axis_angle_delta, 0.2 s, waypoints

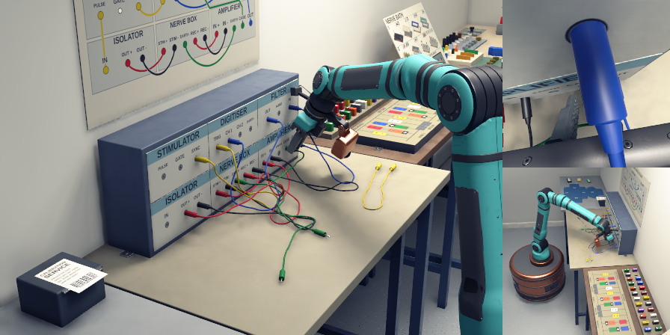R 808 -225 66, 48 12 -87, 24 -97 0, 22. Camera -421 1144 760, 66 -65 -38, -70 -71 -2

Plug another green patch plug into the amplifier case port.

position: -0.8 0.0 1.0
